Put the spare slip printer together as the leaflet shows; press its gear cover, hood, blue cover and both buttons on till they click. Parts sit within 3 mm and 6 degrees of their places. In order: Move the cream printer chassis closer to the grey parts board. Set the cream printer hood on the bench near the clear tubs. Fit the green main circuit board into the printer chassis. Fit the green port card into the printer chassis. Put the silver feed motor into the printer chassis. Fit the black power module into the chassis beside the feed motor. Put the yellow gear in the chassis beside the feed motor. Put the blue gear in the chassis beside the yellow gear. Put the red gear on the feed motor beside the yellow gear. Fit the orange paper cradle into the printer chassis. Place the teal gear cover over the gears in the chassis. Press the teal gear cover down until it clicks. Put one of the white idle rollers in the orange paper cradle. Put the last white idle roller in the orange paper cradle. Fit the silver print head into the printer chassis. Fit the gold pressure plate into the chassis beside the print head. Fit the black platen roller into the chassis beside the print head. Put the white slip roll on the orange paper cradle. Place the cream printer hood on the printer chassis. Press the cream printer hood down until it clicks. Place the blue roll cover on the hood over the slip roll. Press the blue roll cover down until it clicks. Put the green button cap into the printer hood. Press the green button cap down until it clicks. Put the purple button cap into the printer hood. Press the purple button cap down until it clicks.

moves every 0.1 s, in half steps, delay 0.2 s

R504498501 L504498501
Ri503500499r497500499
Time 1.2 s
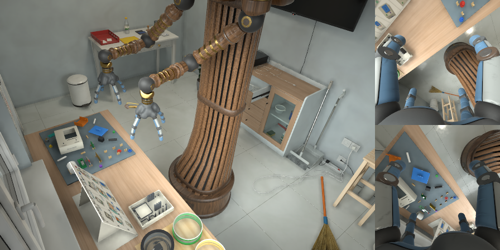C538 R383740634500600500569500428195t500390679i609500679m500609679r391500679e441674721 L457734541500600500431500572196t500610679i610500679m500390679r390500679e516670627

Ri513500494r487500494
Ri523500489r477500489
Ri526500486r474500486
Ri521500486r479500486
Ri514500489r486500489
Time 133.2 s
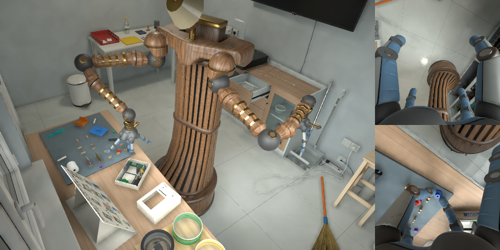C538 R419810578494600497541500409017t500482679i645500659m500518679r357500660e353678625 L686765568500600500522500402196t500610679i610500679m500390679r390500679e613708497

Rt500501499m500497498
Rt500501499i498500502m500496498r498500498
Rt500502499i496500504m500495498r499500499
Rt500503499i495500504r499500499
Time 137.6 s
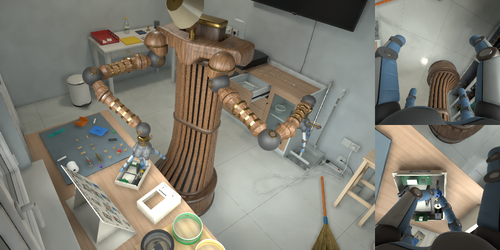C538 R448802534496600498547500412009t500485680i640500663m500514680r360500663e376679586 L686765568500600500522500402196t500610679i610500679m500390679r390500679e613708497

R499500504
hold
hold
R500504502
R500508502
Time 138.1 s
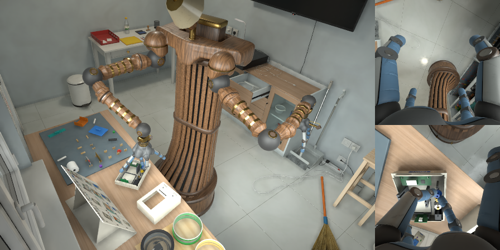C538 R448802534496600498547500412009t500485680i640500663m500514680r360500663e376679586 L686765568500600500522500402196t500610679i610500679m500390679r390500679e613708497

R500510502e505504495
R500510502t500502499m501498499r498500498e503504496
Rt500501500m500499500r499500499e503502496
Rt500499500m500501500r499500500
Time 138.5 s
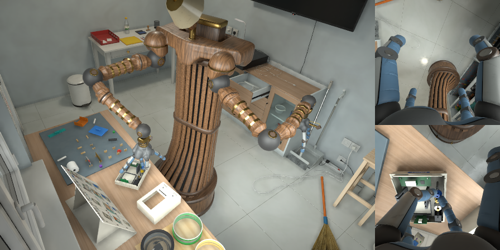C538 R448804534496600498547500412009t500485680i640500663m500514680r360500663e377680585 L686765568500600500522500402196t500610679i610500679m500390679r390500679e613708497

R499500504t500498500m500501500
Rt500498500m500502500
Rt500497500m500503500r500500501
Rt500496500m500505500r499500500
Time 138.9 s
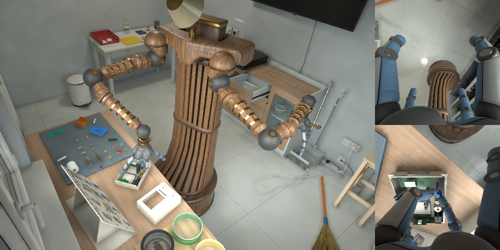C538 R448805534496600498547500412011t500484680i640500663m500515680r362500664e377680585 L686765568500600500522500402196t500610679i610500679m500390679r390500679e613708498

Rt500498500i501500499r499500500
Ri503500498m500502500r497500498
R500498502
R500496502m500501500
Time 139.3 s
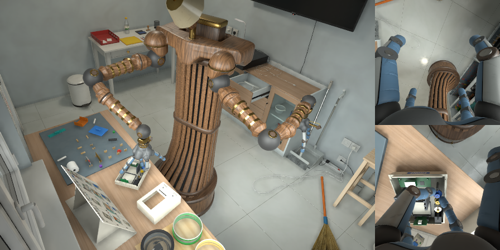C538 R448805534496600498547500412019t500480680i640500663m500518679r360500663e377680585 L686765568500600500522500402196t500610679i610500679m500390679r390500679e613708498

R500488502
R497476504i501500499m500500499r498500498
R493464509500498500500t500501499i502500498m500499500r497500497
R483456518500494500500t500499499i503500497m500501500r497500497
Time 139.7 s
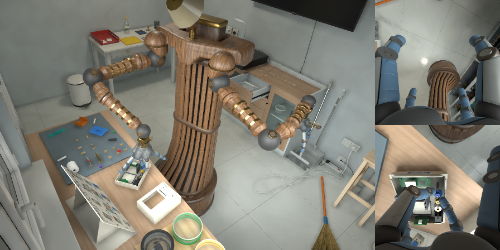C538 R448803534496600498547500412019t500480680i643500661m500520679r358500661e376678586 L686765568500600500522500402196t500610679i610500679m500390679r390500679e613708498

R458458540500484498500e470456542
R432466563500476498500r498500499e449452571
R418476577500470498500m500501500e445460585
R411488582502468498500e444464595
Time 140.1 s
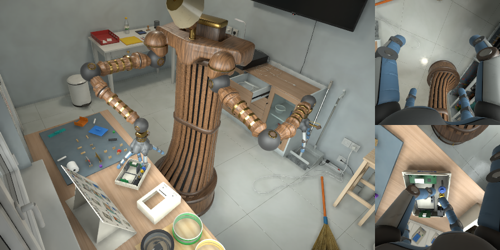C538 R443795538496600498552500415020t500480679i645500658m500520679r355500658e372672591 L686765568499600500522500402196t500610679i610500679m500390679r390500679e613708497

R409498584503468496500e454470594
R411504582504468499500e458472595
R411510580502468498500e466476592
R414520578502470498500e471482589
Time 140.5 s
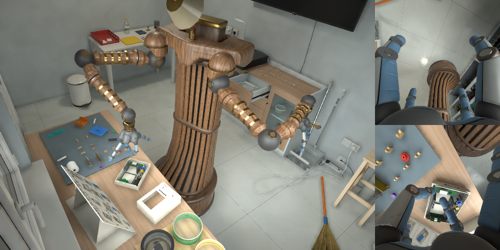C538 R424792556499600498571499430021t500479679i646500658m500521679r354500657e359663613 L686765568499600500522500402196t500610679i610500679m500390679r390500679e613708497

R425532572502474500500e472516581
R441544556502478500500e471550575
R465546531502488500500
R488538512502496500500
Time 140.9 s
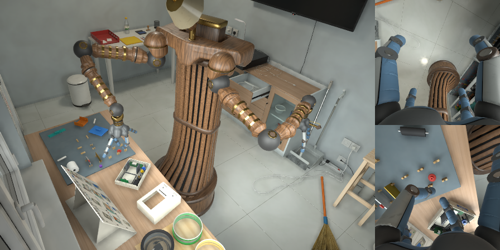C538 R406797573500600499586499448022t500479679i646500658m500521679r354500657e352661634 L686765568499600500522500402196t500610679i610500679m500390679r390500679e613708497

R499518504
R502504502
hold
hold
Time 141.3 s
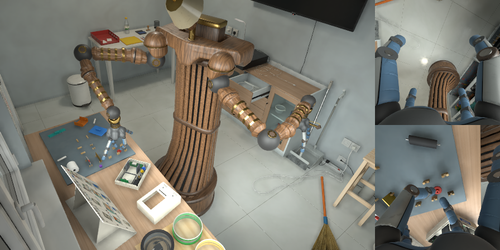C538 R401805577501600500589499454022t500479679i646500658m500521679r354500658e350669640 L686765568500600500522500402196t500610679i610500679m500390679r390500679e613709497

R498514502
R498526502
R500524502
R502518502
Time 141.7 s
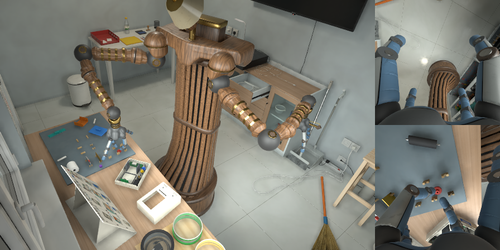C538 R401806577500600500589500454022t500479679i646500658m500521679r354500658e349670639 L686765568499600500522500402196t500610679i610500679m500390679r390500679e613709497

hold
hold
hold
R500500502t500505500m500495500
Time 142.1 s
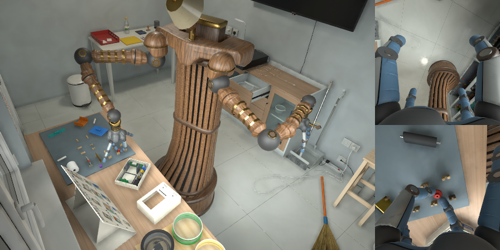C538 R401810577501600500589500454022t500479679i646500658m500521679r354500658e349674639 L686765568500600500522500402196t500610679i610500679m500390679r390500679e613709497

hold
Rt500505500m500494500
Rt500505500m500494500
Rt500505500m500494499
